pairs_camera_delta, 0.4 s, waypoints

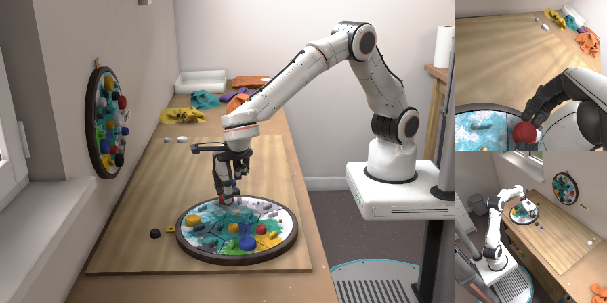R -5 123 1346, 3 91 40, -18 -39 90, 33, tips 21 39 176, 34 93 177, 9 94 178, -14 58 89, -30 57 80. Base. Camera 679, -4 -93 -37

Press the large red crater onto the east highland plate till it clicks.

position x=+1 y=+17 z=+7 grip=-14 thumb thumb_x=+0 thumb_y=+6 thumb_z=-1 index index_x=-1 index_y=-3 index_z=+0 middle middle_x=+0 middle_y=-4 middle_z=-1 ring ring_x=+0 ring_y=+0 ring_z=+0 little little_x=+0 little_y=+0 little_z=-1 | base forward=+0 left=+0 turn_left=+0.0
